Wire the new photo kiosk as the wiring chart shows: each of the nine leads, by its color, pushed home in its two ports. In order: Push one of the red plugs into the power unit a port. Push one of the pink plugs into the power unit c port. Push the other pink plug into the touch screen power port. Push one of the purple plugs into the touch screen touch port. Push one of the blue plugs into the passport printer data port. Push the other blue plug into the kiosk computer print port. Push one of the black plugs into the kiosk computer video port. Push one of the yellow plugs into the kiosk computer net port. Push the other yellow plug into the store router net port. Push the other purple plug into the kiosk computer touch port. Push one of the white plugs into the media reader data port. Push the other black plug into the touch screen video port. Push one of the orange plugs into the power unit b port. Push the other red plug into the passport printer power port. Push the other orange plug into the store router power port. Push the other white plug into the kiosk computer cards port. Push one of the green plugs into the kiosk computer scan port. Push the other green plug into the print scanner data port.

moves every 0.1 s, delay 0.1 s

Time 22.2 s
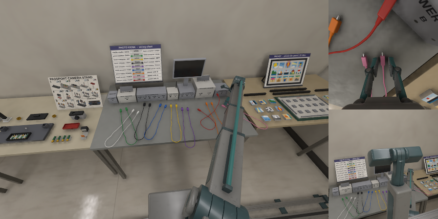C546 R638692457498600503572500569026e628634433

hold
hold
hold
hold
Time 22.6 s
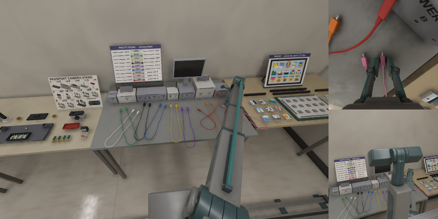C546 R638693457498600503572500569016e628634433

hold
R500498500
R500491500500501500500
R500483501500504500500
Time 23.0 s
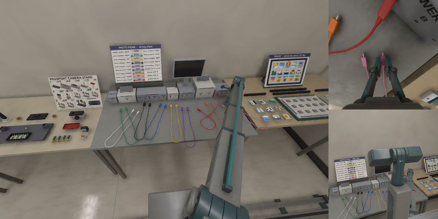C546 R638692457498600503572500569011e628634433

R501478503500510500500
R502477507500517500500
R505481513500522500500
R508486520500524500500
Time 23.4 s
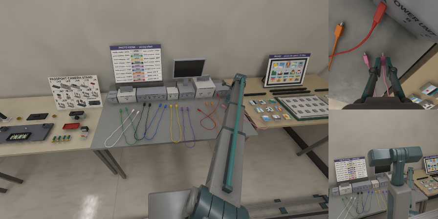C546 R639686458498600503579500561011e628629434

R510492524500525500500
R510497526500525500500
R510499526500526500500
R510500526500525500500
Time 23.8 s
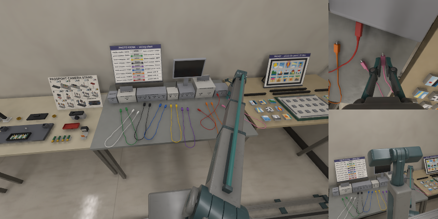C546 R642684465499600503592500538011e630626440

R510501524500524500500
R509501522500521500500
R506501516500516500500
hold
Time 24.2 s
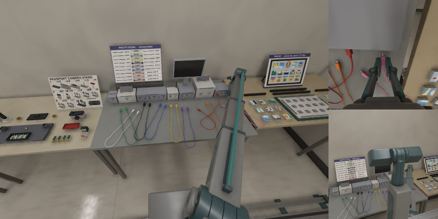C546 R644684472500600503599500514011e633626447

R502500504
hold
hold
hold
hold
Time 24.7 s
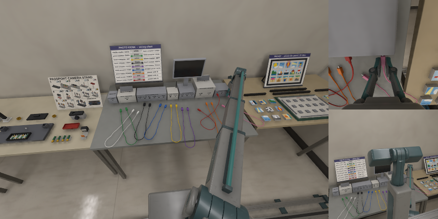C546 R645684474500600504600500509011e634626449

R500500501
R498500503
R498500505
R498500506
R499500507
R499500508
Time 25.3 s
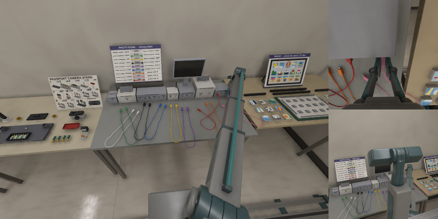C546 R645684475500600503600500509011e634626450

R499500508
R500500509
R500499509
R500499511
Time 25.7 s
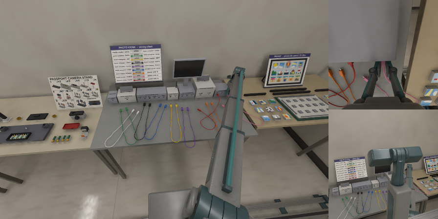C546 R644684477500600503600500509011e634626453

R500500512
R500500513
R500500513
R500500514
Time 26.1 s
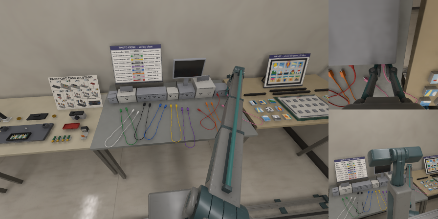C546 R644684478500600502600500509011e633626455

R501500501501500500500
hold
hold
hold
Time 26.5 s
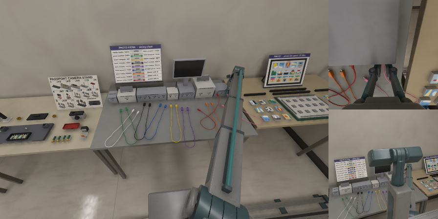C546 R644684479499600502600500509011e634626455

R500500501
hold
R500500500501500500500
R501500498
R501499497
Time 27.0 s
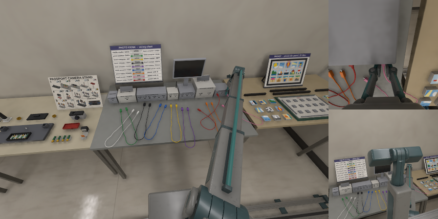C546 R644684478499600503600500509011e634626454

R501499497501500500500
hold
hold
hold
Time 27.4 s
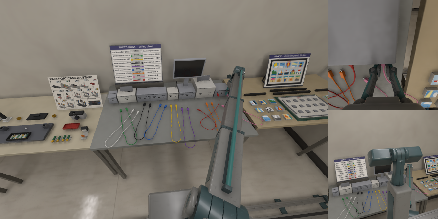C546 R644684478499600504600500509011e634626453

R500499500
hold
hold
hold
R500500500
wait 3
R500500500500500500514
R500500500500500500510
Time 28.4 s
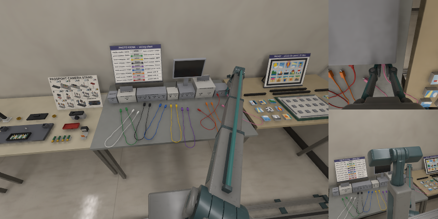C546 R644684478499600504600500509011e634626454

hold
hold
R500498499
R501491495
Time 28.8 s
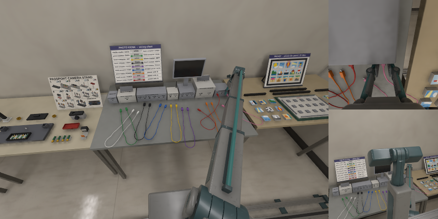C546 R644684478499600504600500509021e634626454

R501484489500500499505
R499480483500496499500
R495480478500491500500
R490485473500485500500
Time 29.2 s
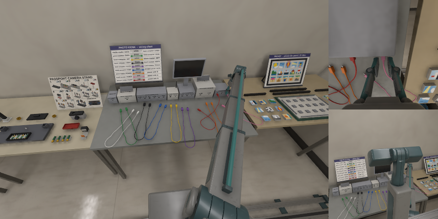C546 R644681476500600504600500510022e633623451

R486492470500481500500
R484498468500478500500
R482501468500476500500
R482502468500476500500
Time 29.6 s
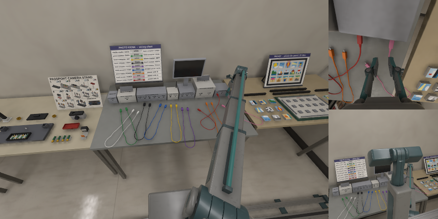C546 R640677466499600504595500530026e630620443

R482502468500476500500
R481502468500476500500
R482502469500477500500
R483502471499478500500
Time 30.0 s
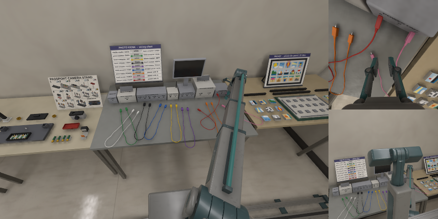C546 R635678456498600503585500553026e625621433

R486502476499481500500
R490501483
R494501490500493500500
hold
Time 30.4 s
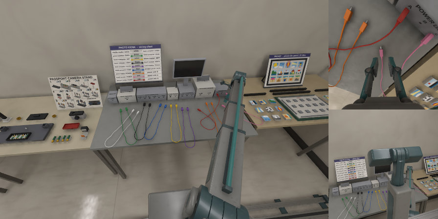C546 R630678449498600503573500568026e621621426

hold
hold
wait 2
R500510500
R500520500
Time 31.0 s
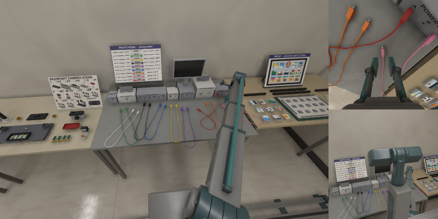C546 R630678448498600503572500569026e620621424

R500533500500499500500
R500539500
R499535500
R500525500
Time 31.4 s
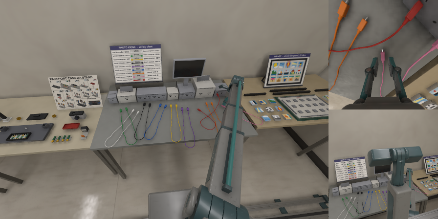C546 R630686448498600503572500569026e620628425

R500513500
hold
hold
R500501500500500500474
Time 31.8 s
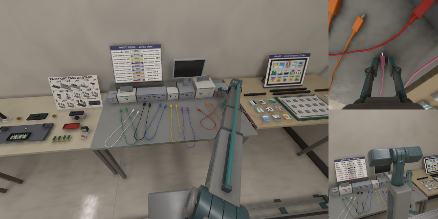C546 R630692448498600503572500570026e620633425

hold
hold
hold
hold
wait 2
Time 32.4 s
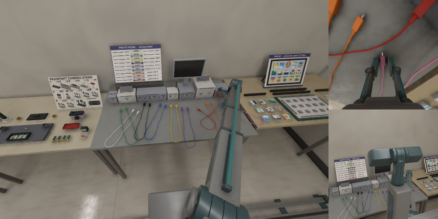C546 R630692448498600503572500570021e620634425

hold
hold
hold
R500498500
R500490500
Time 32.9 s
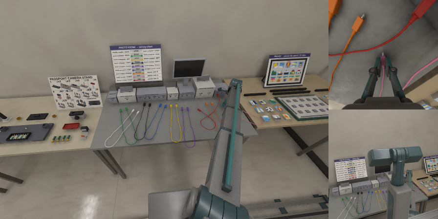C546 R630692448498600503572500570011e620634425

R500481500500501500500
R499470500500503500500
R495464500500507500500
R483465504500510500500
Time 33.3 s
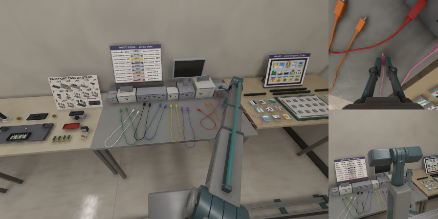C546 R630687448498600503573500568011e620630424

R468472507500513500500
R452483511500515500500
R440491514500517500500
R434496516500518500500
